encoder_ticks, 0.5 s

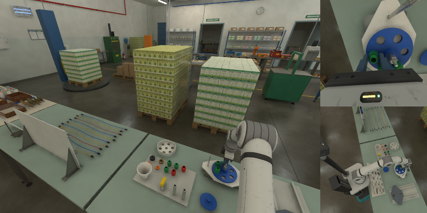R joints 15 57 77 0 46 -88, 686 -169 83, 0 0 -100, -96 30 0, 35. Torso joints 599. Base. Camera 15 164 838, 87 14 -48, 15 -99 0
2221,2695,2927,2050,2571,1046,35,599,0,0,2048

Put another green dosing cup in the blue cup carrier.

2196,2591,2953,2050,2647,1071,40,599,0,0,2048
